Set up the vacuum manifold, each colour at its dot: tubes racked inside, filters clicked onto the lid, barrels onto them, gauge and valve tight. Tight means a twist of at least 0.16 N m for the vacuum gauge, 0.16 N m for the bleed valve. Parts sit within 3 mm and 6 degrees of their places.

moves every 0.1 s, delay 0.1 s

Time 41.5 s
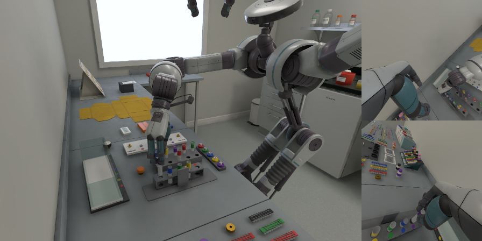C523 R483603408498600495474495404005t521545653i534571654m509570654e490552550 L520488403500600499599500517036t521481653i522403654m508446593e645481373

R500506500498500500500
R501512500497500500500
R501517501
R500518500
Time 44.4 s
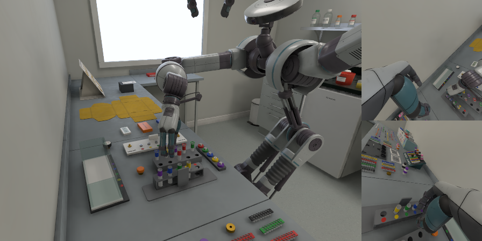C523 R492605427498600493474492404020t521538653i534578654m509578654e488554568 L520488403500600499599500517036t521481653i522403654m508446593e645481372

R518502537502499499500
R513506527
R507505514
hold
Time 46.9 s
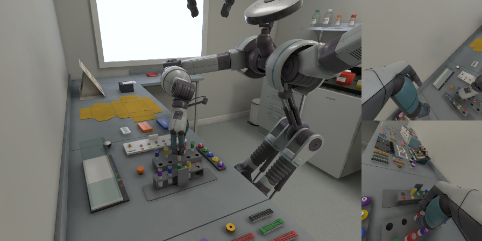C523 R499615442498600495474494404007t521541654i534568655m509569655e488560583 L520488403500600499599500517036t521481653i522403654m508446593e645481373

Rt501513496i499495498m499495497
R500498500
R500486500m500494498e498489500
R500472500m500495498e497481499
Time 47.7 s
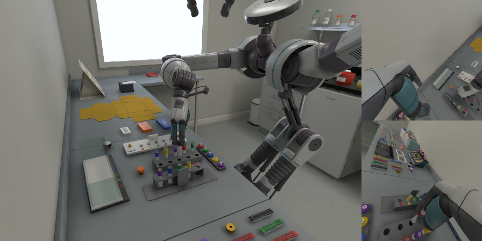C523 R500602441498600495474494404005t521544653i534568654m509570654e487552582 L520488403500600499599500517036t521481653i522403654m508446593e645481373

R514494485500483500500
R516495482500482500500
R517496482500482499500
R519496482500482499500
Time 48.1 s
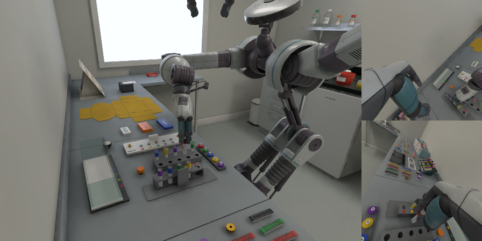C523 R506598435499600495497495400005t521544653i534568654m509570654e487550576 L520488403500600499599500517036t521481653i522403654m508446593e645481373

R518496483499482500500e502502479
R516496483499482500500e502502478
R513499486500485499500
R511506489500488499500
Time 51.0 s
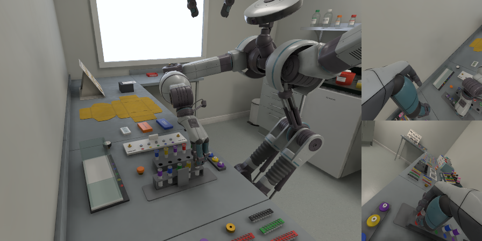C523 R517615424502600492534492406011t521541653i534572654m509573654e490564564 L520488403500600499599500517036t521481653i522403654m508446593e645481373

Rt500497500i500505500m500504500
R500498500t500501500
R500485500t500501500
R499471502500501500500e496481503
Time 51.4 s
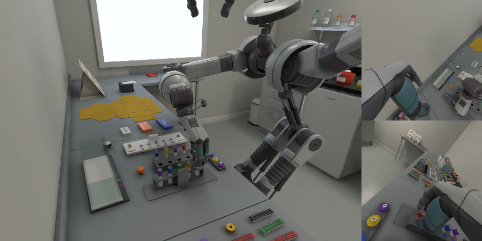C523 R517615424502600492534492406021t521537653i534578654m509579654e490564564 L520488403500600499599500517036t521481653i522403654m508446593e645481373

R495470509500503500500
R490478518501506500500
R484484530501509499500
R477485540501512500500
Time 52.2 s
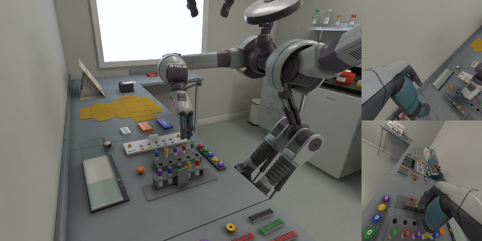C523 R503597449500600493508493401020t521538653i534578654m509579654e487551588 L520488403500600499599500517036t521481653i522403654m508446593e645481373

R474485546502515500500e507486547
R474486547502515500500e509487546
R475485547502515500500e511487545
R475486547502515500500e513488545
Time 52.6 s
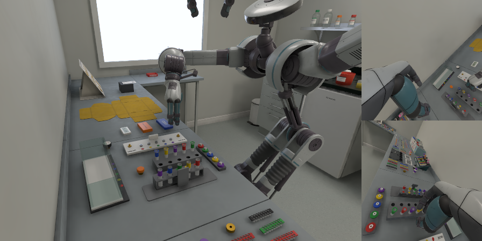C523 R493591469499600495485495401020t521538653i534578654m509579654e490546608 L520488403500600499599500517036t521481653i522403654m508446593e645481372

R475485547501515500500e515488543
R474485547502515499500e515489540
R474485546502515499500e516489538
R474485546502515500500e517489535
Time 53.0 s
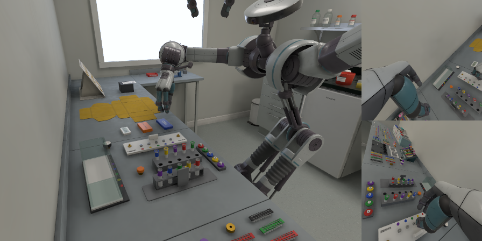C523 R482585489499600496464496407020t521538653i534578654m509579654e496542627 L520488403500600499599500517036t521481653i522403654m508446593e645481372

R475485546502515500500e519488536
R475486547502515500500e519491532
R474485547501515500500e520492531
R475486546501515500500e520492529
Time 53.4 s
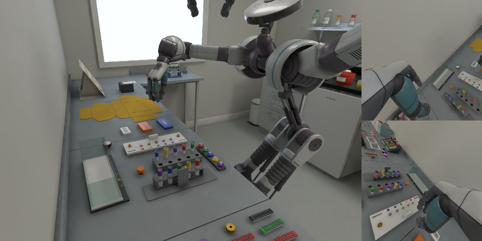C523 R471578509499600498444498417020t521538653i534578654m509579654e504538642 L520488403500600499599500517036t521481653i522403654m508446593e645481373

R475486544502514500500e518491524
R478487540502513500500e516492520
R487492525501508500500
hold
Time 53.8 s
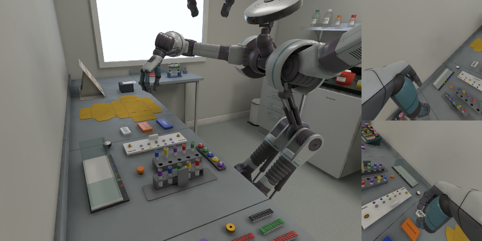C523 R461573527499600499429499430020t521538653i534578654m509579654e512535654 L520488403500600499599500517036t521481653i522403654m508446593e645481373

R499500499
hold
hold
hold
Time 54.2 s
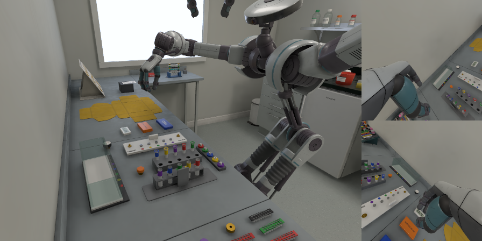C523 R461573527499600500428499430020t521538653i534578654m509579654e513534655 L520488403500600499599500517036t521481653i522403654m508446593e645481373

hold
L501501499
R500500500 L501503496501499500500
L501506493501498500500
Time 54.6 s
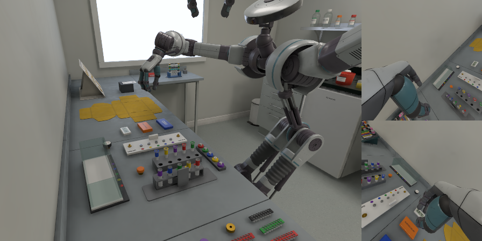C523 R461572527499600500428499430020t521538653i534578654m509579654e513534655 L520489403500600499599500517036t521481653i522403654m508446593e645481372

L502508491501497499500
L503510490502497499500e505507497
L504512488502496499500e506510496
L504515486503495500500e507513495
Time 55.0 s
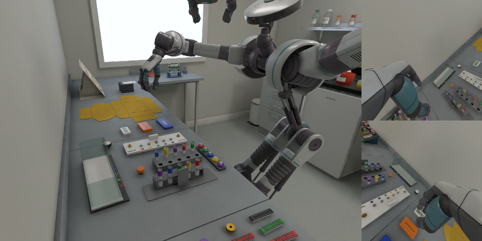C523 R461572527499600500428499430020t521538653i534578654m509579654e513534655 L521492399501600502598498521036t521481653i522403654m508446593e646484371

L504518484503494499500e506515494
L505520483503494499500e506517493
L504523484504494499500e506520492
L504526484504494498500e505521492
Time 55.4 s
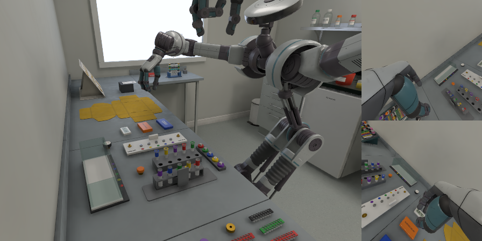C523 R461572527499600500428499430020t521538653i534578654m509579654e513534655 L523500392502600507596496529036t521481653i522403654m508446593e648491368

L504529484504493498500e504522492
L503531485504493498500e503524492
L501533487505494498500e502525492
L500536489505494497500e499527491
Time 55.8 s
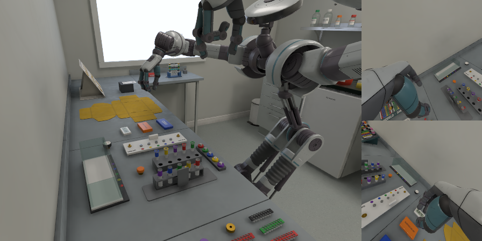C523 R461573527499600500428499430020t521538653i534578654m509579654e513534655 L525512386503599514592492538036t521481653i522403654m508446593e650501365

L499537492504494497500
L497540495504494497500
L495542498505494497500e493530492
L493542502505495496500e489533491
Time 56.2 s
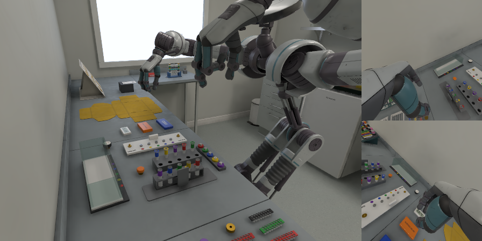C523 R461573527499600500428499430020t521538653i534578654m509579654e513534655 L524529383505597522588485545036t521481653i522403654m508446593e650513361

L490543506504496496500e485534491
L488544510503496496500e483533492
L487543515503497496500e480532493
L485542519502498496500e477531494
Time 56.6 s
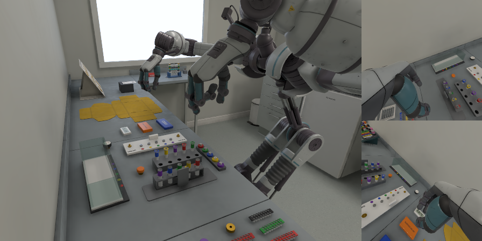C523 R461572527499600500428499430020t521538653i534578654m509579654e513534655 L520547386508595529584478550036t521481653i522403654m508446593e644527357

L484540524501499496500e474530495
L483539527501499497500e471528496
L482537531500500497500e469524497
L482534534500501497500e466520499
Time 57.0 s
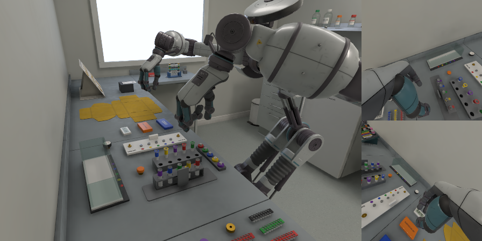C523 R461572527499600500428499430020t521538653i534578654m509579654e513534655 L513564397513594531582472551036t521481653i522403654m508446593e633539355

L481531538499501497500e463517500
L482530539498501498500e462515502
L483525539497502498500e464511502
L485523540496503499500e462508504
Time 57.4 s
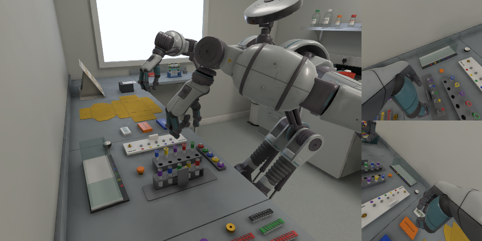C523 R461573527499600500428499430020t521538653i534578654m509579654e513534655 L506577412517594529581470550036t521481653i522403654m508446593e618547355

L486519539495503500500e461504506
L488519539495503500500e463502506
L489516538495503500500e463499507
L491514536494503500500e465496507
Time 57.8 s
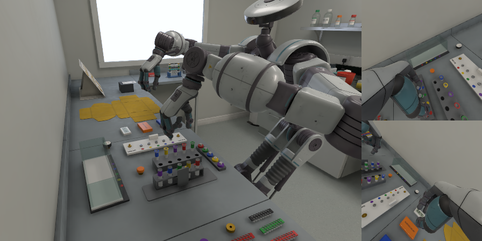C523 R461573527499600500428499430020t521538653i534578654m509579654e513534655 L500585428519596522583473548036t521481653i522403654m508446593e602549357

L492512534493503501500e466493508
L494511531493503502500e468491509
L495509529493503502500e470489509
L496508526493503502500e471488510
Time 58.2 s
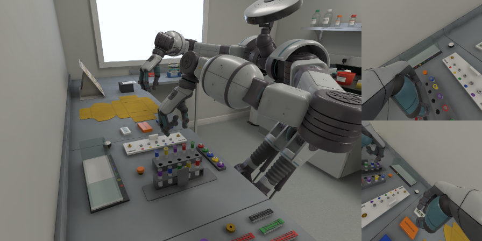C523 R461573527499600500428499430020t521538653i534578654m509579654e513534655 L496590441518598511585479547036t521481653i522403654m508446593e587546361

L496507524494502502500e472486511
L498507521494502502500e476486509
L498504518493502503500e477485510
L499504516493502503500e478486511
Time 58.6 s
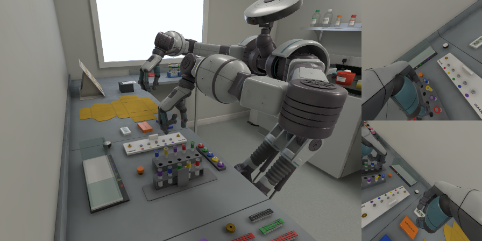C523 R461573527499600500428499430020t521538653i534578654m509579654e513534655 L495593451515599501588486546036t521481653i522403654m508446593e575541365

L499503514494502502500e480485511
L500504511495502502500e485486508
L499502509495502502500e486488508
L500502508496502502500e488489508
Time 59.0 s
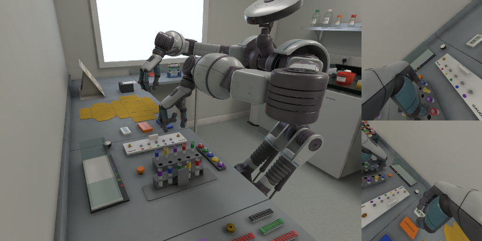C523 R461573527499600500428499430020t521538653i534578654m509579654e513534655 L494595456511599492589493545036t521481653i522403654m508446593e567535370

L500501507496501502500e489489507
L500501505496501502500e491489506
L500500504497501502500e494490504
L500500502498501501500e496494503
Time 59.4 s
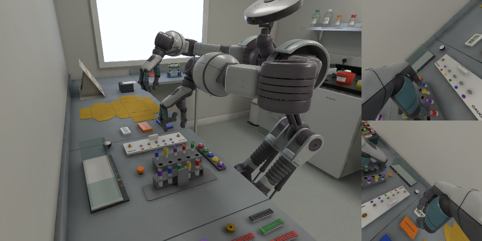C523 R461572527499600500428499430020t521538653i534578654m509579654e513534655 L494595458508599486590499543036t521481653i522403654m508446593e562530373

Le498496502
L500500501
hold
L501502500
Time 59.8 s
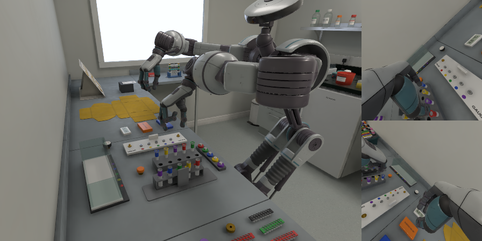C523 R461572527499600500428499430020t521538653i534578654m509579654e513534655 L494595459508599485590500543036t521481653i522403654m508446593e561528374

hold
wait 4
L500500501
hold
hold
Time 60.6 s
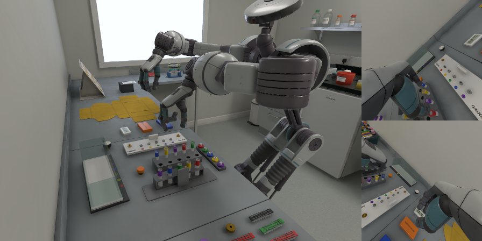C523 R461572527499600500428499430020t521538653i534578654m509579654e513534655 L494595459508599485590499543036t521481653i522403654m508446593e561528374

L501500497
L503503482
L506507465
L508509452500500501500
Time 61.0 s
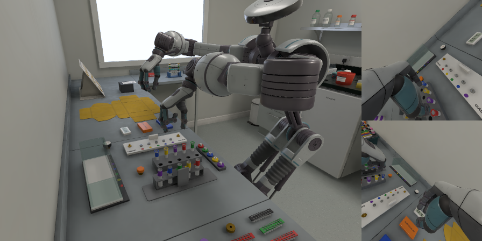C523 R461573528499600500428499430020t521538653i534578654m509579654e513534655 L495596454508598484590499543036t521481653i522403654m508446593e564529372

L509510447e555508474
L509510446e556507478
L509510447e557510481
L508509448e554510485
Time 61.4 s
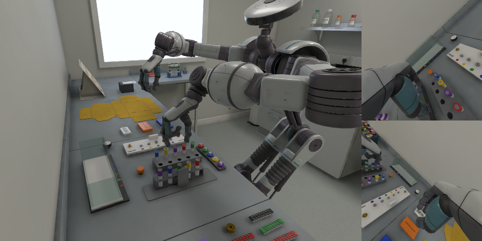C523 R461573527499600500429499430020t521538653i534578654m509579654e513535655 L498600432507599484590500543036t521481653i522403654m508446593e586533361

L509511448e551509489
L509511451
L506505458
L504505475
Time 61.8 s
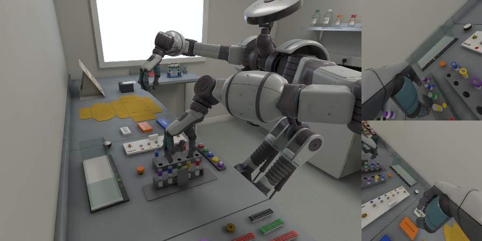C523 R461572527499600500428499430020t521538653i534578654m509579654e513534655 L502604411507599484590500543036t521481653i522403654m508446593e608537356

hold
hold
hold
hold
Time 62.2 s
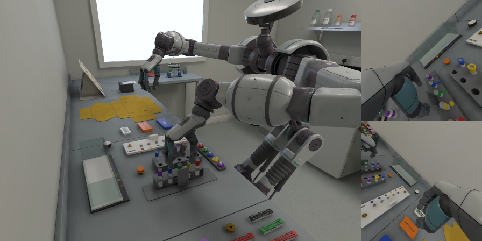C523 R461573527499600500428499430020t521538653i534578654m509579654e513534655 L502605407507598484590500543036t521481653i522403654m508446593e614538355

L501500500
hold
hold
hold
L502508502499499500500
